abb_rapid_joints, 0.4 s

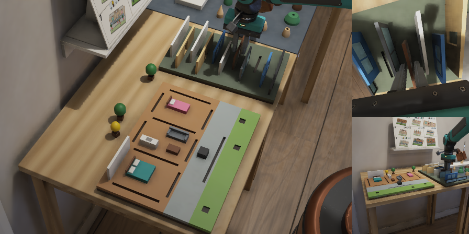R joints 37 6 108 0 66 69, 564 -372 821, 0 0 -100, 96 -26 0, 18. Camera 702 810 1830, 2 -66 -75, -99 -9 5
MoveAbsJ [36.5,5.7,108.1,0.2,66.2,68.7], vmax, fine, tool0;
g_MoveTo 17.9;

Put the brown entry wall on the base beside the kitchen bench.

MoveAbsJ [36.3,5.8,108.0,-0.3,66.4,69.6], vmax, fine, tool0;
g_MoveTo 0.0;
